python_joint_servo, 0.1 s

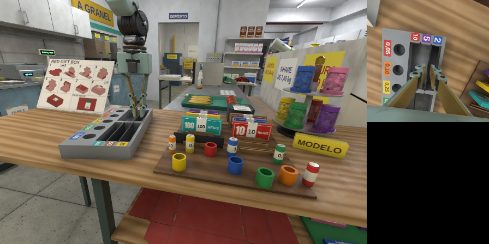R joints 11 44 96 0 40 157, 838 -154 62, 1 0 -100, 21 -98 0, 16. Torso joints 149. Camera 189 -479 275, 92 17 -34, 20 -98 4
arm.servo_j([0.190, 0.760, 1.671, 0.005, 0.706, 2.733])
arm.gripper.move(0.016)
torso.move(0.149)

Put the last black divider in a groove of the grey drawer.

arm.servo_j([0.200, 0.723, 1.663, 0.005, 0.751, 2.688])
